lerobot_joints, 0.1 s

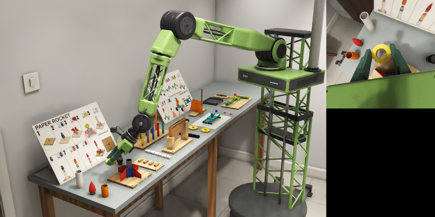R joints -2 70 89 -133 27 -22, 1079 -39 101, 62 -31 -73, -45 -89 -1, 47. Torso joints 878. Base. Camera 1743 1394 874, -53 -78 -32, -82 57 -3
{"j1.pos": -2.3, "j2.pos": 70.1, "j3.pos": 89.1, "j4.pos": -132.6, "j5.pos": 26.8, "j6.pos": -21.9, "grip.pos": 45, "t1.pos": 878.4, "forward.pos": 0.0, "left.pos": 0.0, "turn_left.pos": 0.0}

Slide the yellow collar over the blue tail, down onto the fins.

{"j1.pos": -3.4, "j2.pos": 66.5, "j3.pos": 97.3, "j4.pos": -139.0, "j5.pos": 29.4, "j6.pos": -15.6, "grip.pos": 41, "t1.pos": 878.3, "forward.pos": 0.1, "left.pos": 0.0, "turn_left.pos": 0.0}
